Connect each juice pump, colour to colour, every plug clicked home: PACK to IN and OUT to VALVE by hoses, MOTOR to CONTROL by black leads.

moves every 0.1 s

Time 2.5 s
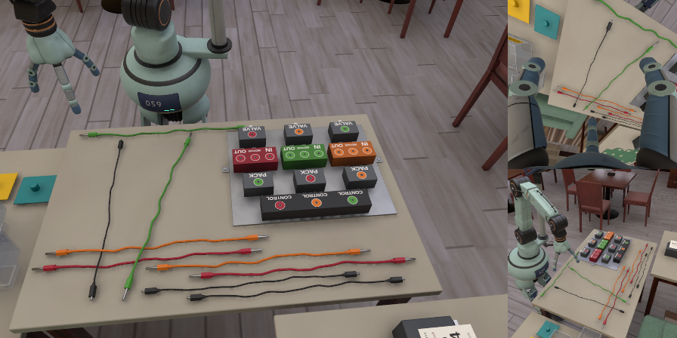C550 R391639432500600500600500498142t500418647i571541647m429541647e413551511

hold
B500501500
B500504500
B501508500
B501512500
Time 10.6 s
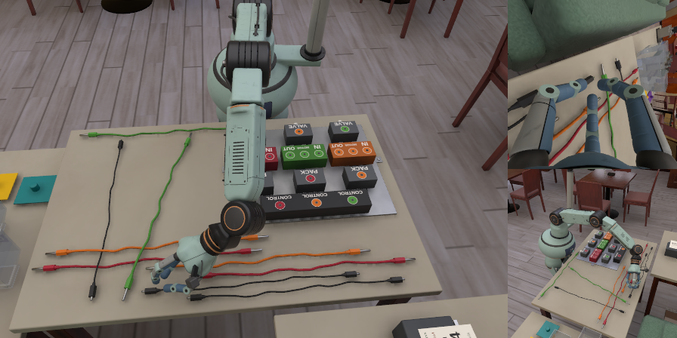C550 R451703340428564474440461570019t500482647i515509646m485509646e497623433

R500503500
hold
hold
hold
R495511500500501500500
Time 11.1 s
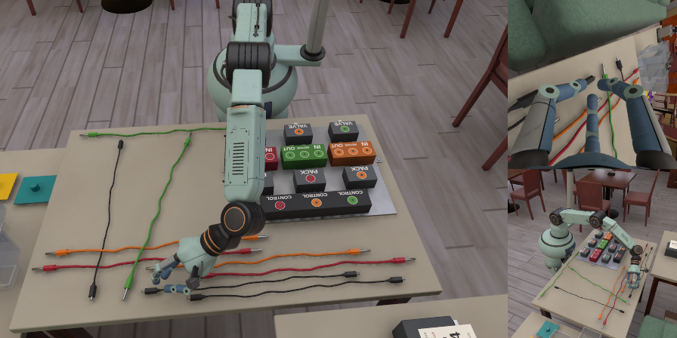C550 R451704340428564474440461570019t500482647i515509646m485509646e497623433

R491522501500503500500
R490526501500503500500
R493521500500502500500
R496516500500502500500
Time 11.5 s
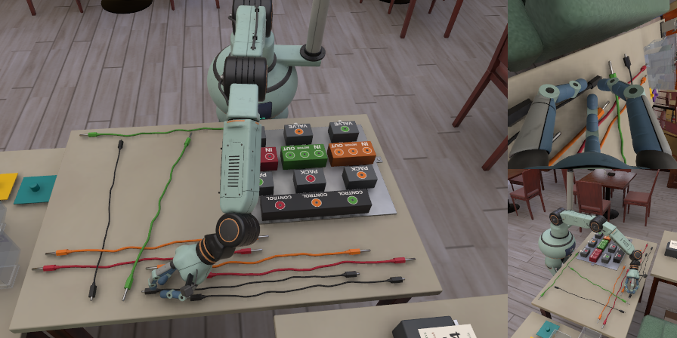C550 R448713340427564477443461572019t500482647i515509646m485509646e496633432

R499511500
R500508502500500500500
R499507502
Rt500495502
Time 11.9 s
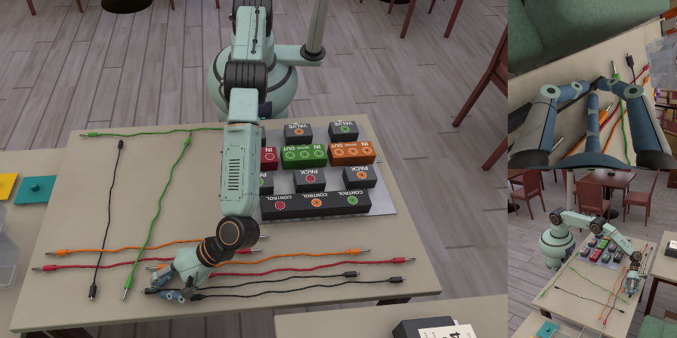C550 R448715340427564476443462573016t500486645i515509646m486510646e496635432

hold
Rt500500502i496498500m502496501
R500505502t500501502m502497501
R500504502t500501501i496498500m502496500
R500504502t500502501i496498500m503496500
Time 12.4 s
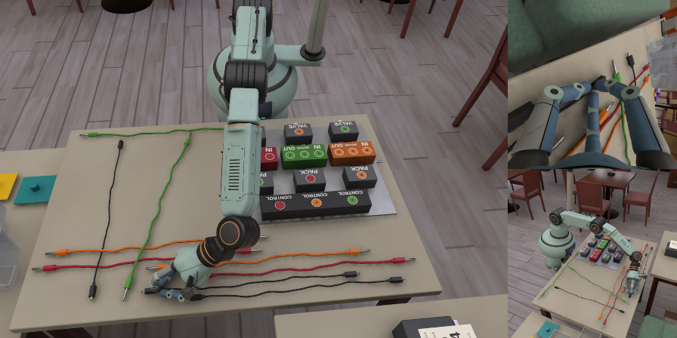C550 R448715340427564476443462573009t500489645i512507646m489508646e496635432

R500505502t500502501i496498500m503496500
Rt500502502i496497500m503497501
Rt500502501i500499500m499498500
Rt500503501
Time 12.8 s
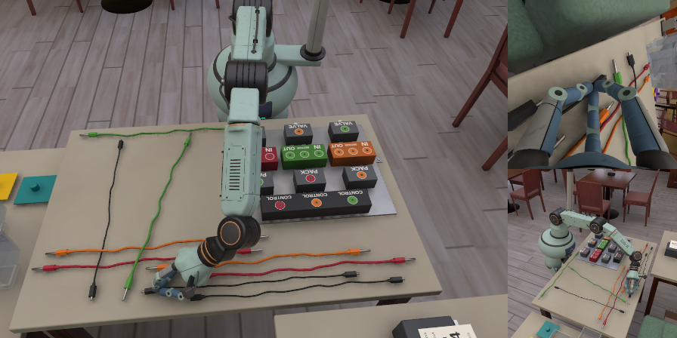C550 R448715340427564476443462573004t500492646i510506648m492507647e496635432

R498504501t500504500i500500499
R498500501t500499500i497498499m501497499
R498496501t500504497i490494495m508492495
R499491500
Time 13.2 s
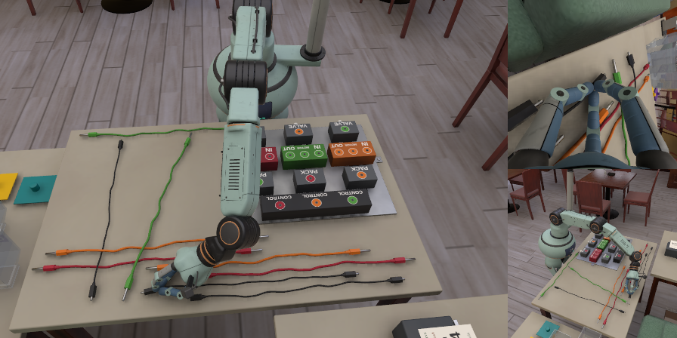C550 R448715341427564477443462573004t500493646i510505647m491508647e496634432

R500487500
R500484500m507494496
R500482500
R500488501
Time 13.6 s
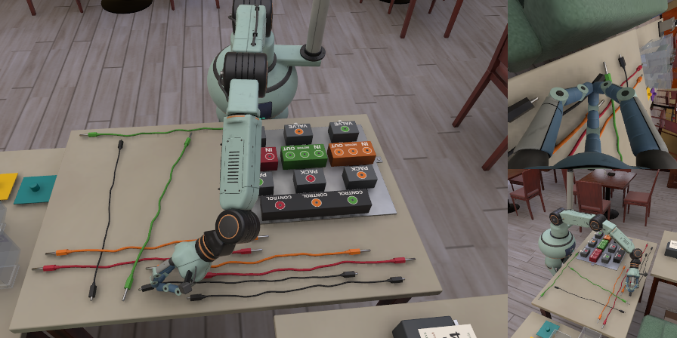C550 R448709341427564477443462573000t500494646i507504646m492507647e496628432

hold
hold
hold
hold
